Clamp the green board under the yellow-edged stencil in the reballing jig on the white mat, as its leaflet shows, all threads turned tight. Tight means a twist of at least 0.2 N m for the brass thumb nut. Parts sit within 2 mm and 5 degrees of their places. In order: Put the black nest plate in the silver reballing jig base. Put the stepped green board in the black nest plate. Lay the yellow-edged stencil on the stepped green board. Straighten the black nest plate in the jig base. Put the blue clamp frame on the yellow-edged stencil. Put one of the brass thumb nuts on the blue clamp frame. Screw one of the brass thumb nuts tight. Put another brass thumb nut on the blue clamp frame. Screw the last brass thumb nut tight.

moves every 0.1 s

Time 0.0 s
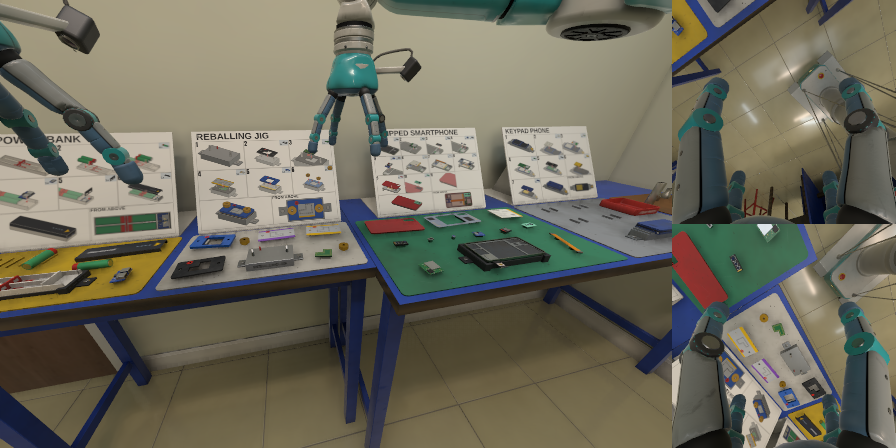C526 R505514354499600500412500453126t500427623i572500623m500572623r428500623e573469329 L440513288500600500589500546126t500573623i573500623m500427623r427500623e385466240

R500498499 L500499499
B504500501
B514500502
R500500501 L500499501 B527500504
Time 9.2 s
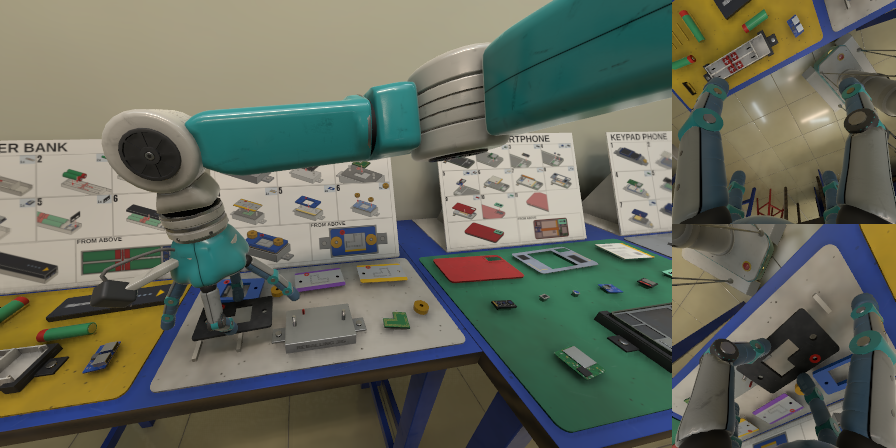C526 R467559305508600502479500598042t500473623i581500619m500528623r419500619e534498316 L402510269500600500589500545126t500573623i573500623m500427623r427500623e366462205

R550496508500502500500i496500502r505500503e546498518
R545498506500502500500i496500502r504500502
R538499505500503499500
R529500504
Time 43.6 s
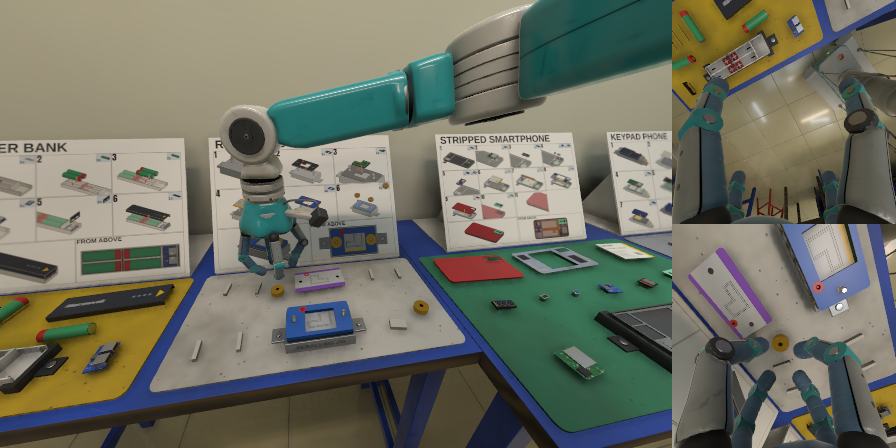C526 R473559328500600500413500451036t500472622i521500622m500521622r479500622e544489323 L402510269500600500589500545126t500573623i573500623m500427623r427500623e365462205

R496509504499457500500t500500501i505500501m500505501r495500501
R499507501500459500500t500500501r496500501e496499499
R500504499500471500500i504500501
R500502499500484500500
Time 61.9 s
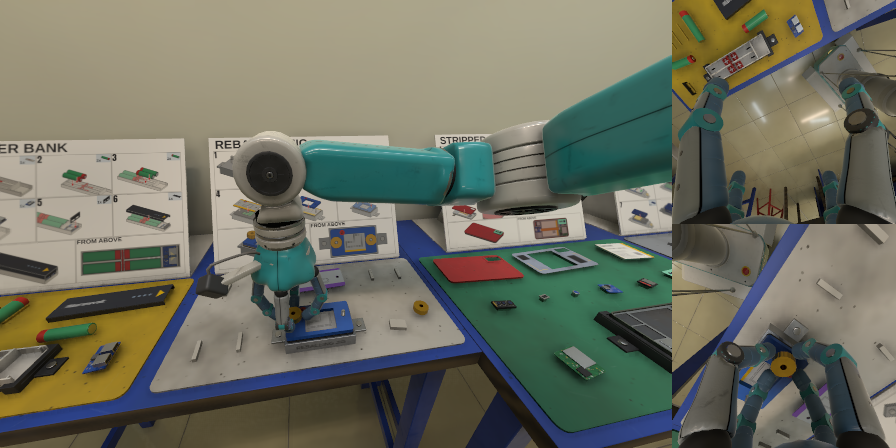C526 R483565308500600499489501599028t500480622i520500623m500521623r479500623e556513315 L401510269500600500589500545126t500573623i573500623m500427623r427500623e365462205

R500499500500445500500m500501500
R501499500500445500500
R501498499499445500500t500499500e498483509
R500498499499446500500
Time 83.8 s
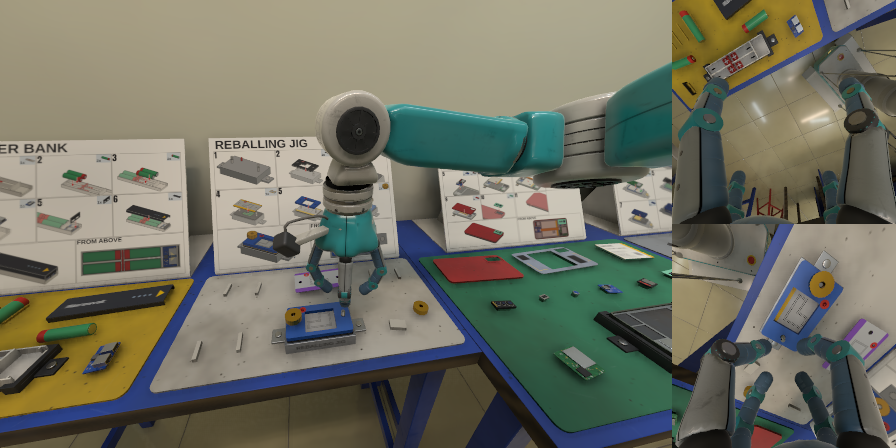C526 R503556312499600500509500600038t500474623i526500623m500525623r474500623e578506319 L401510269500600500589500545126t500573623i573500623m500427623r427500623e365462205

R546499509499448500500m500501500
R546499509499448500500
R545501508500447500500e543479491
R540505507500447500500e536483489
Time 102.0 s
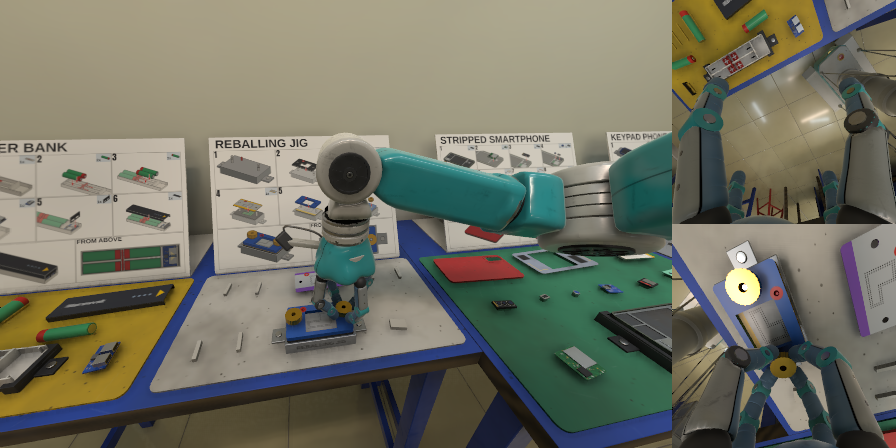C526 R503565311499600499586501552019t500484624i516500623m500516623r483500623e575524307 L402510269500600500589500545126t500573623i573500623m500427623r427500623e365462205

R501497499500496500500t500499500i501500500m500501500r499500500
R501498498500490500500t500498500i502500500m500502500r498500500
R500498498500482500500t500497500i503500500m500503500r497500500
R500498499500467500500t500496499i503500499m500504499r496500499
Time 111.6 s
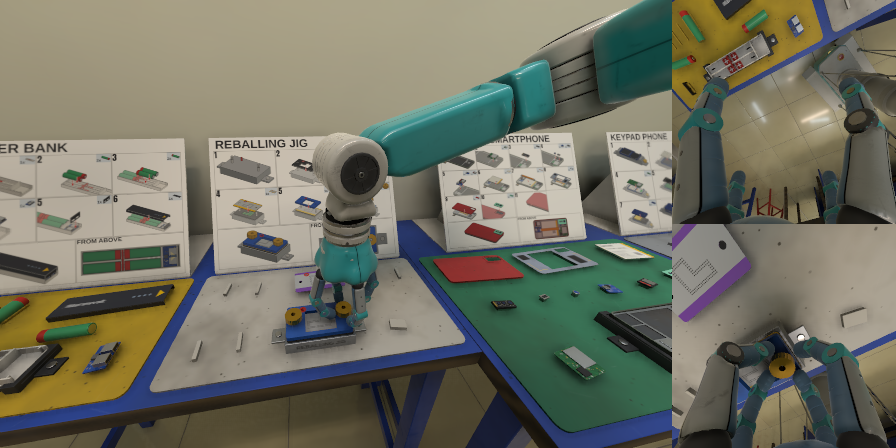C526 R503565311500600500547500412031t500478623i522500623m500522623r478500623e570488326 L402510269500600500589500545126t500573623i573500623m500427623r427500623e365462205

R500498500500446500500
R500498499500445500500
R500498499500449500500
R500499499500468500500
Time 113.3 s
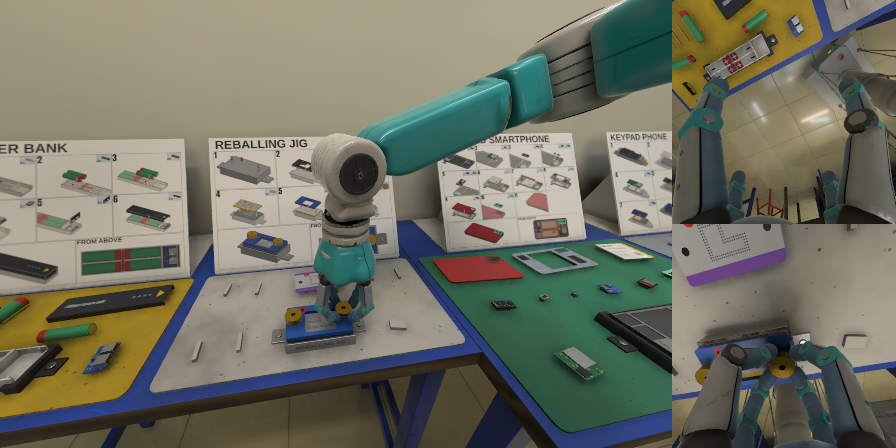C526 R503565311500600500560500420021t500482623i516500623m500516623r482500623e570487326 L402510269500600500589500545126t500573623i573500623m500427623r427500623e365462205

R500499499501555500500t500512495i485500493m500488493r515500493
R500499500500555500500
R500499500500555500500m500488494r514500494e503509498
R500499500501555500500
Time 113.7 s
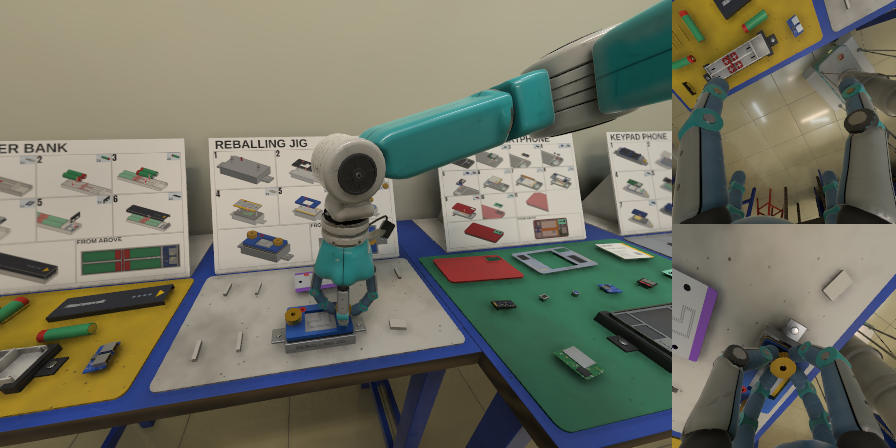C526 R503565311500600500481500402020t500484623i515500623m500516622r482500623e571491325 L402510269500600500589500545126t500573623i573500623m500427623r427500623e365462206

R500499500501556500500i486500493m500486493r515500493
R500499500501556500500t500512495i484500492m500484492r517500492
R500499500501555500500t500513494i482500490m500482491r518500491
R500499500500555500500t500514493i481500489m500482490r519500490
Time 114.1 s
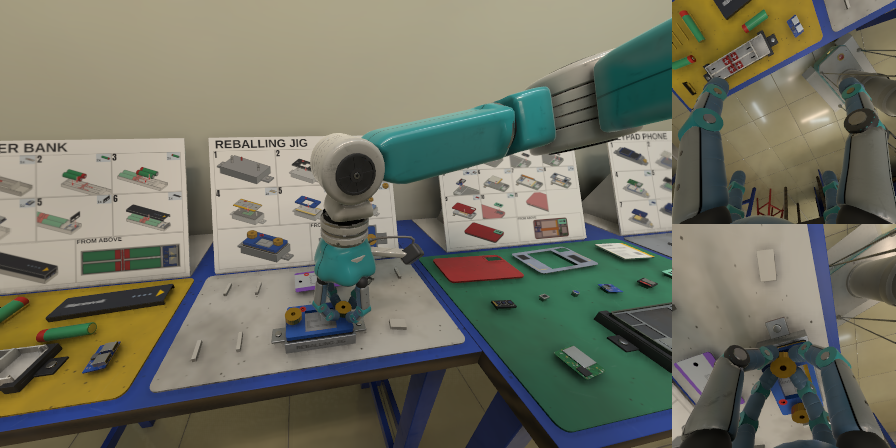C526 R502565311500600500414500449019t500484623i515500623m500516622r483500623e573497323 L401509269500600500589500545126t500573623i573500623m500427623r427500623e365462206

R501499500500555500500
R501499500501555500500
R501499500501556500500
R501499500500555500500
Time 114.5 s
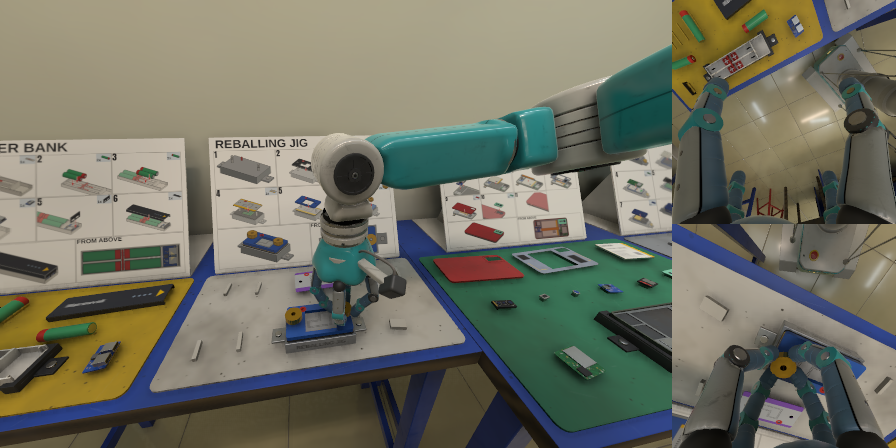C526 R502565311500600500405500530019t500484623i515500623m500516622r483500623e574503321 L402510269500600500589500545126t500573623i573500623m500427623r427500623e365462205

R501499500500555500500
R501499500501556500500e502512494
R501499500501556500500
R502499500500555500500
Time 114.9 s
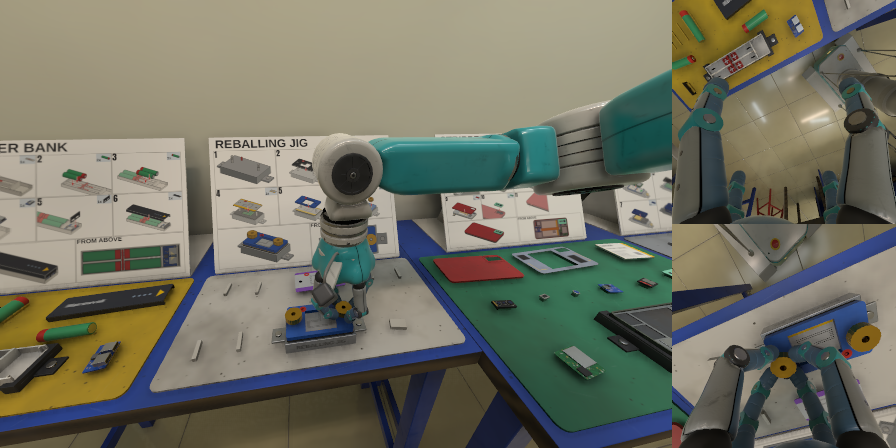C526 R502565311500600499459500591019t500484623i515500623m500516622r483500623e575509318 L402510269500600500589500545126t500573623i573500623m500427623r427500623e365462205

R502499500500555500500
R501499499501555500500
R501499499501555499500
R501499499500555500500
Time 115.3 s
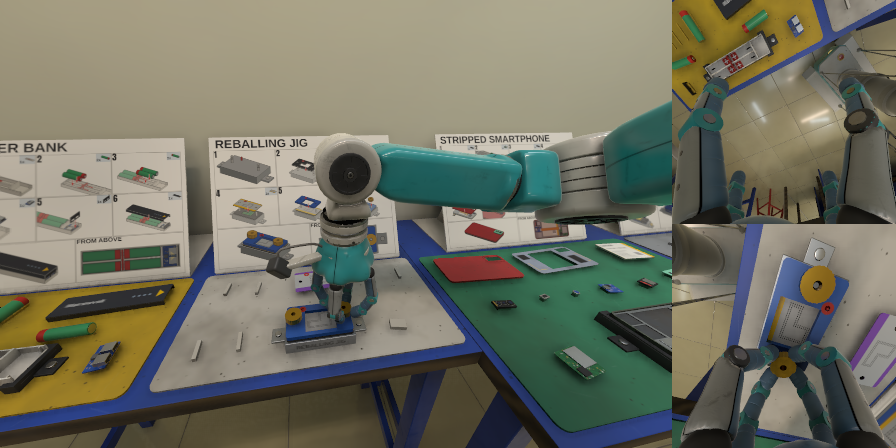C526 R502565311500600499540501591019t500484623i515500623m500516622r483500623e575517313 L401510269500600500589500545126t500573623i573500623m500427623r427500623e365462205

R501499499500555500500
R501499499501551500500e499515488
R501499498501532500500
R501498498500511500500
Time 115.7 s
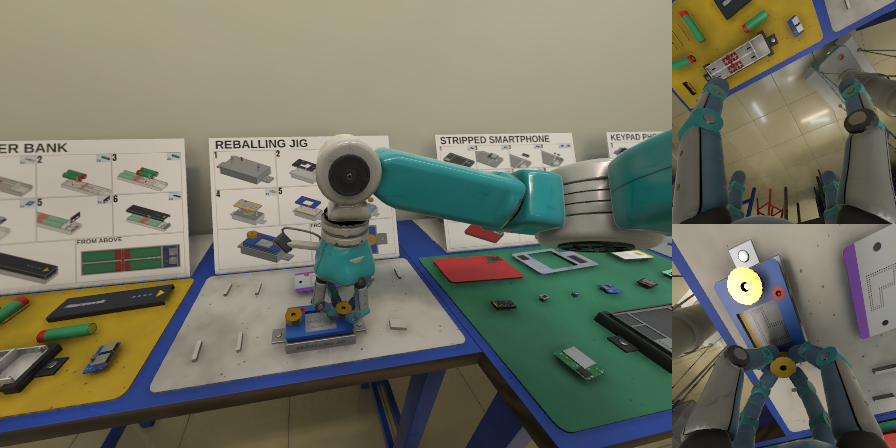C526 R502566311499600500585501553019t500484623i515500623m500516622r483500622e575523308 L401510269500600500589500545126t500573623i573500623m500427623r427500623e365462205

hold
hold
Rt500507497i490500496m500490496r510500496
R500499499500497500500t500499500i499500500m500499500r501500500
R500499499500490500500t500499500i501500500m500501500r499500500
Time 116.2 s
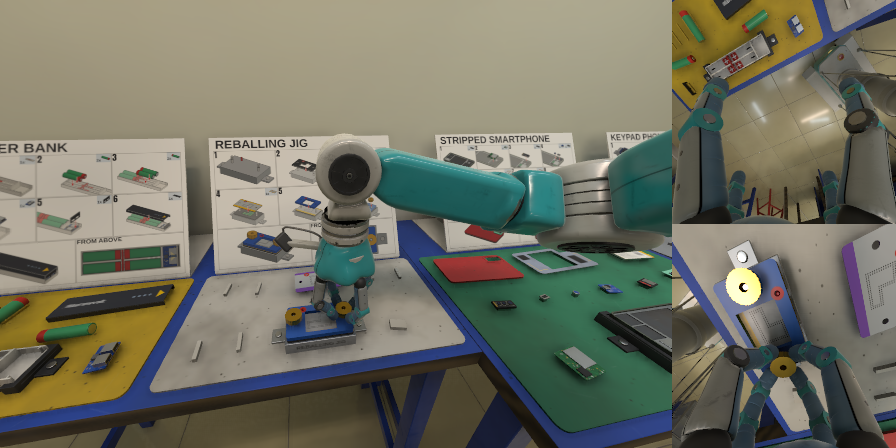C526 R502566311499600499585501553020t500483623i516500623m500516623r483500623e574523308 L402510269500600500589500545126t500573623i573500623m500427623r427500623e365462205

R500499498500481500500t500498500i503500500m500503500r498500500
R500499499500466500500t500497499i503500499m500504499r497500499
R500498500500453500500i503500499r496500499
R500498499500447500500t500497500i503500500m500501500r498500500
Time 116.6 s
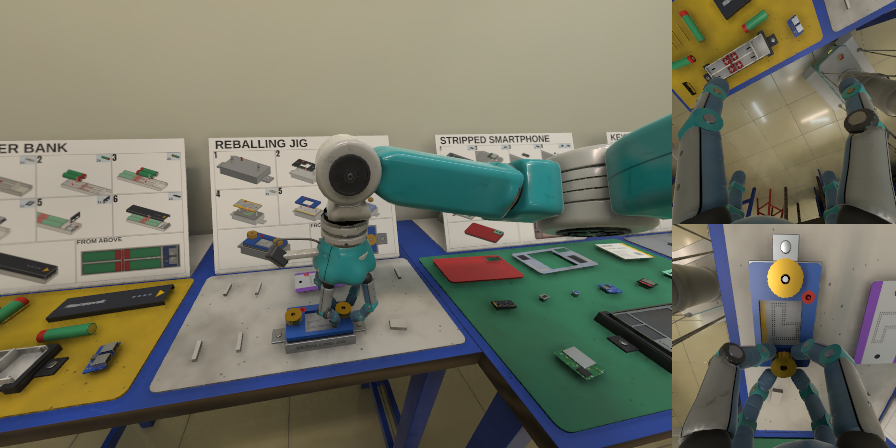C526 R502566311500600499558501581026t500480623i519500623m500520622r480500623e575519311 L402510269500600500589500545126t500573623i573500623m500427623r427500623e365462205

R500498499500445500500m500501500
R500498500499445500500m500501501r499500501e500480513
R501499500499446500500i501500500
R501499500499446500500
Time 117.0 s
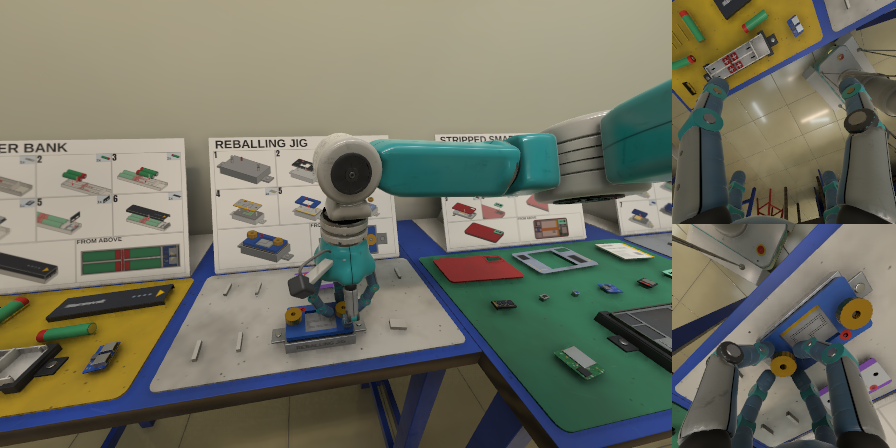C526 R502565311500600499469500595030t500478623i521500623m500522623r478500623e575511317 L402510269500600500589500545126t500573623i573500623m500427623r427500623e365462205

R500498499500446500500m500501500
R500498499500445500500
R501499499499445500500
R501499500499446500500
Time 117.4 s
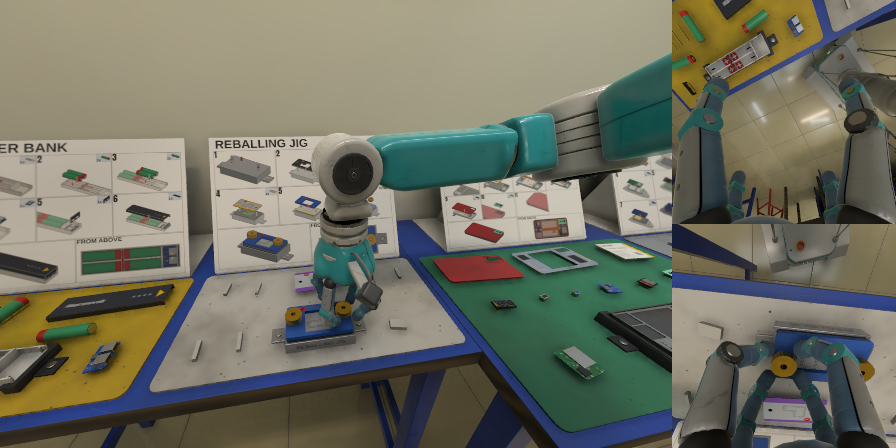C526 R502565311500600500414500551031t500478623i522500623m500522623r478500623e574504320 L402510269500600500589500545126t500573623i573500623m500427623r427500623e365462205

R500498500500446500500
R500498499500446500500
R500498499500446500500e496484506
R501499500500445500500
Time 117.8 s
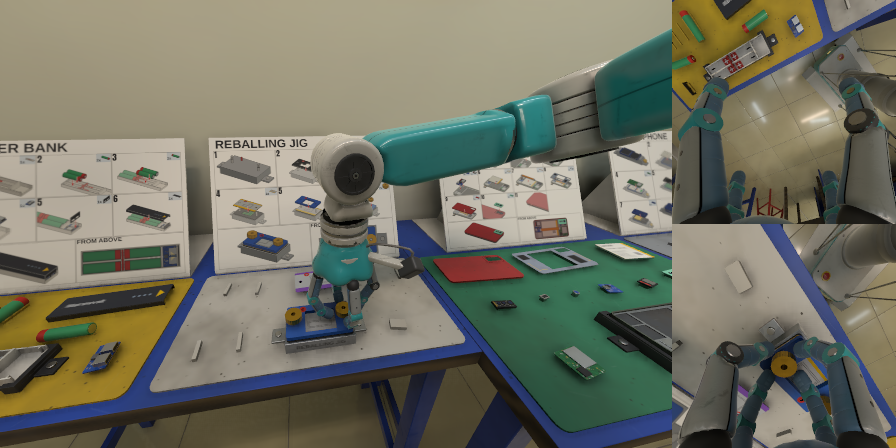C526 R502565311500600500408500462031t500478623i522500623m500522623r478500623e573498323 L402510269500600500589500545126t500573623i573500623m500427623r427500623e365462205

R500499499499445500500
R500499499499446500500
R501498500500446500500
R501498500500445500500
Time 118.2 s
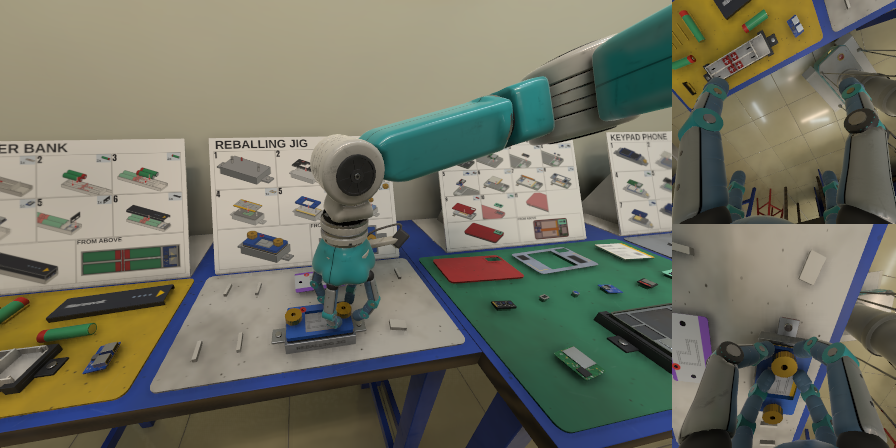C526 R502566311500600500466500406031t500478623i522500623m500522623r478500623e571493324 L402510269500600500589500545126t500573623i573500623m500427623r427500623e365462205

R500498499500445500500
R500499499500445500500
R500499499499445500500
R501498500499446500500
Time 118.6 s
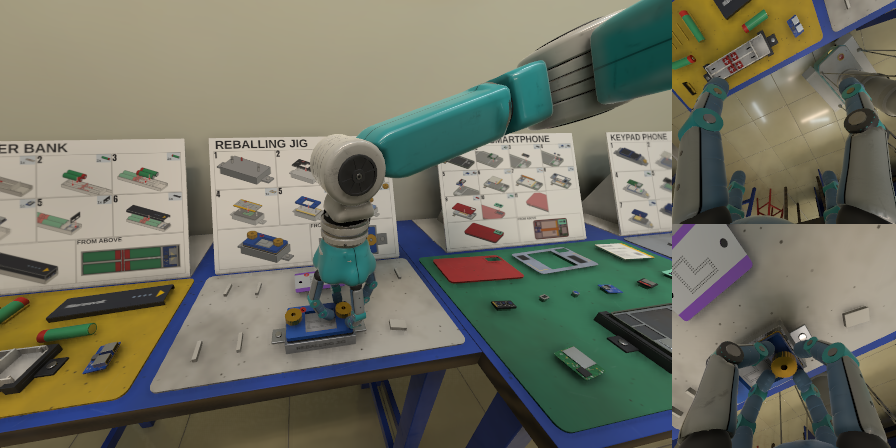C526 R502566311500600500547500412031t500478623i522500623m500522623r478500623e570488326 L402510269500600500589500545126t500573623i573500623m500427623r427500623e365462205

R501498500500446500500
R500499499500446500500e495487503
R500499499500449500500
R500498499500468500500
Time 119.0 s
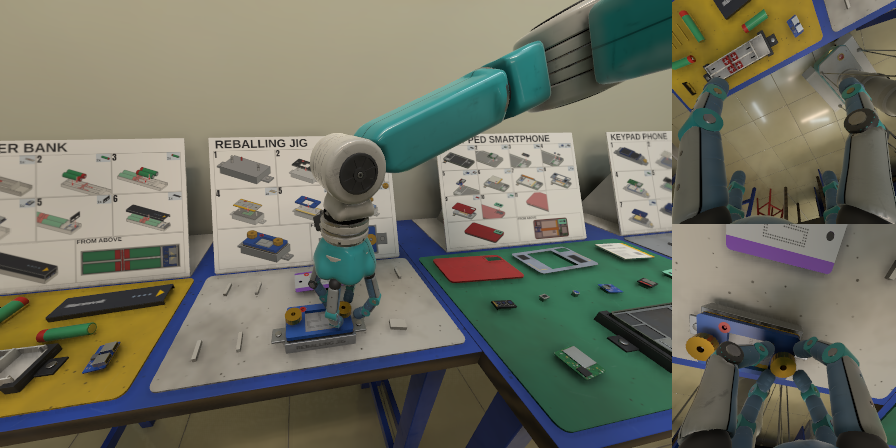C526 R502565311500600500596500473031t500478623i522500623m500522623r478500623e568483327 L401510269500600500589500545126t500573623i573500623m500427623r427500623e365462205

R500498499500489500500
R500499499
hold
Rt500504500i496500500m500496500r504500500
R501498500500501500500t500505500i495500500m500495500r505500500
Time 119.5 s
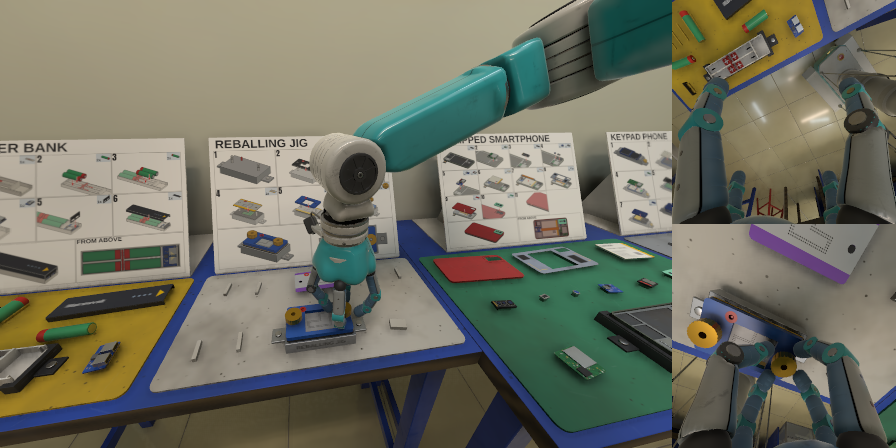C526 R502565311500600500598500482030t500479623i521500623m500522623r478500623e567483327 L402510269500600500589500545126t500573623i573500623m500427623r427500623e365462205

R501498500500502500500t500505500i495500500r505500500
R501499499500505500500t500505500i495500500m500495500r505500500
R501499499500511500500t500501500i495500500m500495500r500500499
R501499499500528500500t500506497i493500497m500493497r508500496
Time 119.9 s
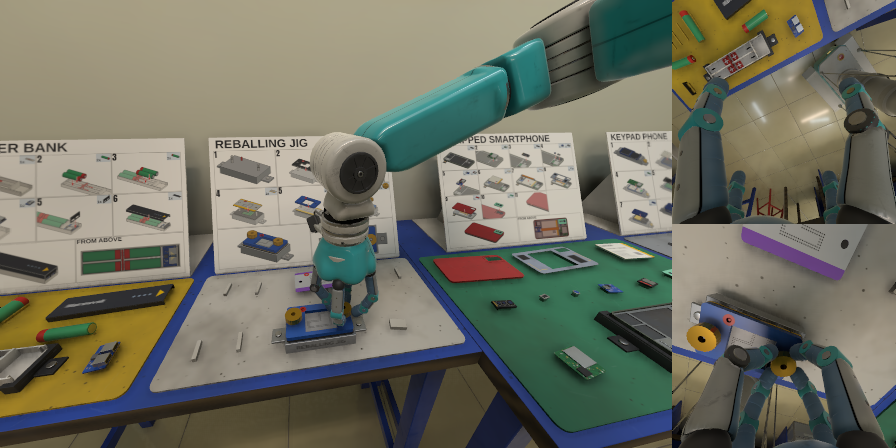C526 R502565311500600500596500473022t500483624i517500624m500518624r481500624e568483327 L402510269500600500589500545126t500573623i573500623m500427623r427500623e365462205

R501500499500546500500t500517490i477500486m500478486r524500486
R501499499500554500500t500522486i471500479m500471480r531500480
R500499499501554500500t500521487i473500481m500473482r529500481
R500499500501555500500
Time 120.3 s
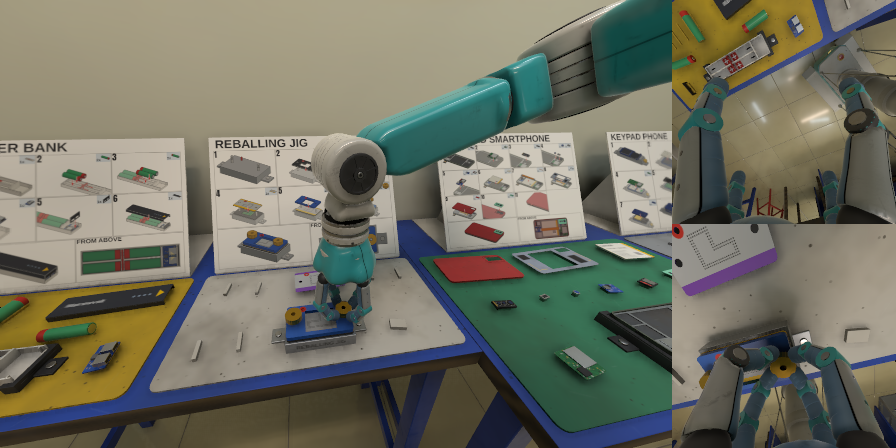C526 R503565311500600500552500415018t500484623i515500622m500516622r483500622e570487326 L402510269500600500589500545126t500573623i573500623m500427623r427500623e365462205

R500498500501555500500
R500498500501555500500t500520488m500473482
R500499500501555500500
R500499500500555500500t500521487i471500480m500471480r530500480
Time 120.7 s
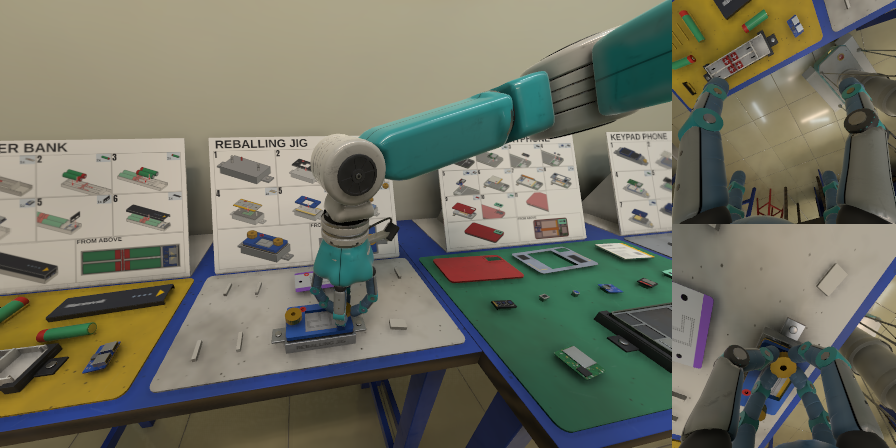C526 R502566311500600500471500404018t500484623i515500622m500516622r483500622e571493324 L402510269500600500589500545126t500573623i573500623m500427623r427500623e365462205

R500499500500554500500t500524484i468500476m500468476r533500476
R500499500501555500500t500526482i466500472m500466473r536500473
R500499500501555500500t500527481i464500470m500464471r537500471
R501499500501555500500e503510496
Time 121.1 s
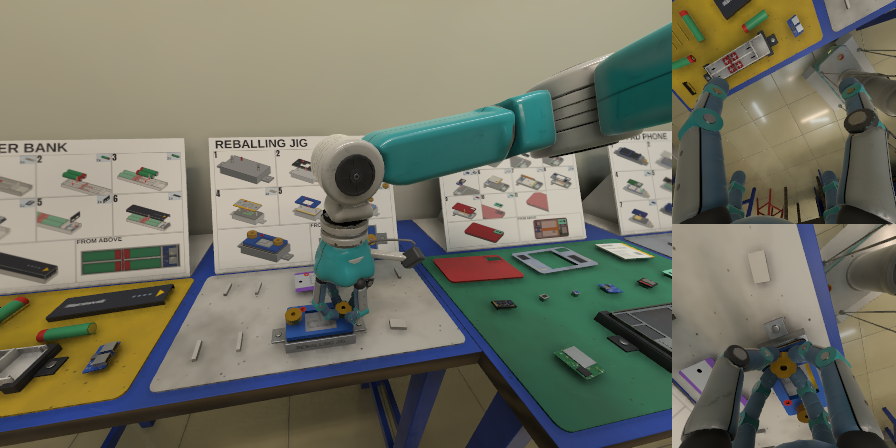C526 R502566311500600500410500456018t500485622i515500622m500516622r484500622e573498322 L402510269500600500589500545126t500573623i573500623m500427623r427500623e365462206

R501499500500555500500
R501499500500555500500
R501498500501555500500
R501499500501555500500
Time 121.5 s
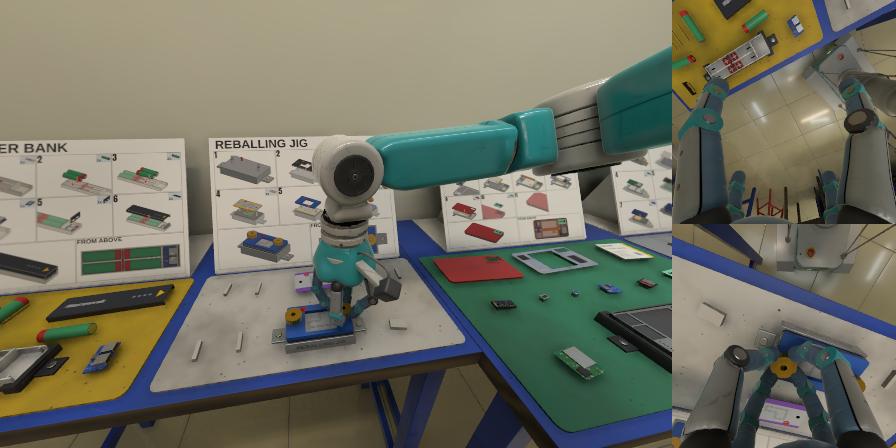C526 R502566311500600500407500538017t500485622i515500622m500516622r484500622e574504320 L402510269500600500589500545126t500573623i573500623m500427623r427500623e365462205

R501499500500554500500
R501498500500555500500
R501498500500555500500
R501499500501555500500e501513492
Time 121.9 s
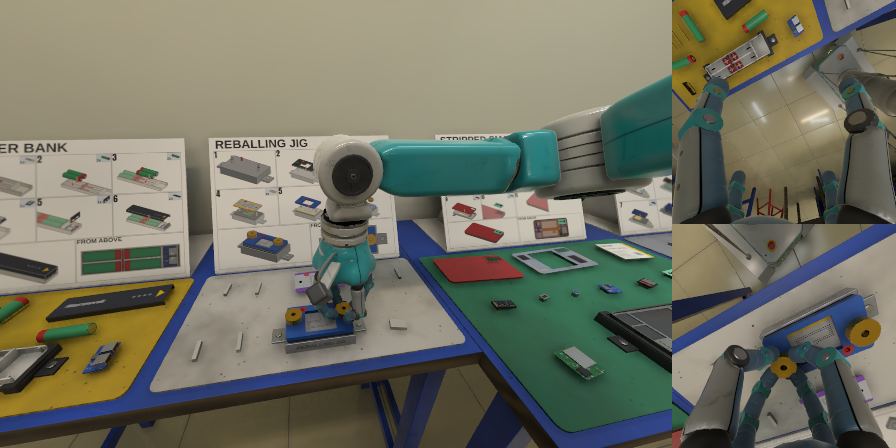C526 R502566311500600499456501590017t500485622i515500622m500515622r484500622e575511316 L402510269500600500589500545126t500573623i573500623m500427623r427500623e365462205

R501499500501555499500
R501498500500555500500
R501498500500553500500
R501498499501548500500
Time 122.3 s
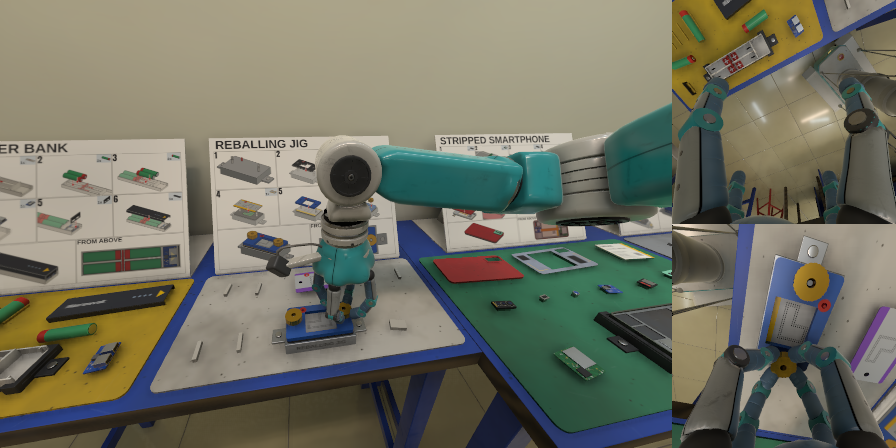C526 R502566311499600499537501593017t500485622i515500622m500515622r484500622e575518312 L402510269500600500589500545126t500573623i573500623m500427623r427500623e365462205

R501498499501541500500
R501498499500532500500
R501498499500523500500
R501498499500512500500
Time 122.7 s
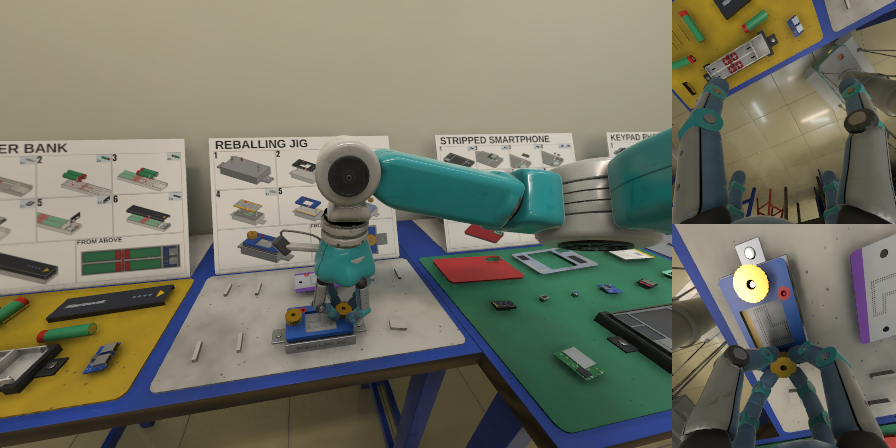C526 R502566311499600499581501559017t500485622i515500622m500515622r484500622e574523308 L402510269500600500589500545126t500573623i573500623m500427623r427500623e365462205

R501498499500504500500
hold
hold
R501498499500518500500e499504497
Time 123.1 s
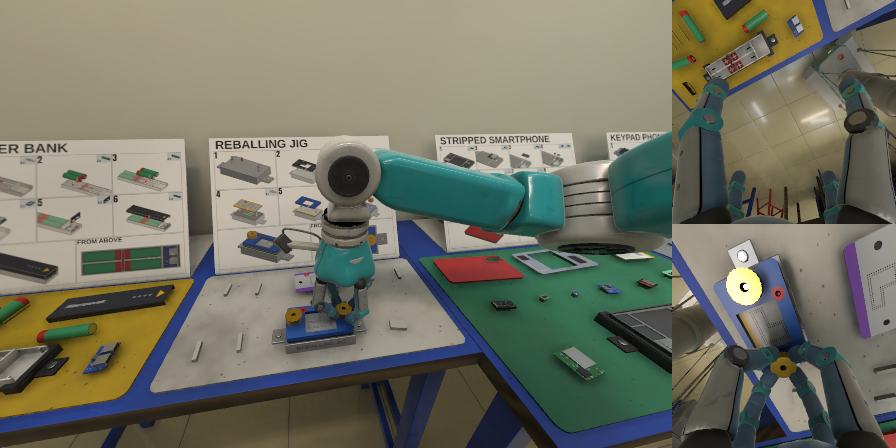C526 R502566311499600499585501553017t500485622i515500622m500515622r484500622e574524308 L402510269500600500589500545126t500573623i573500623m500427623r427500623e365462205

R501498499501533500500
R501498499501525500500
hold
Ri464499469m500465470r536499472
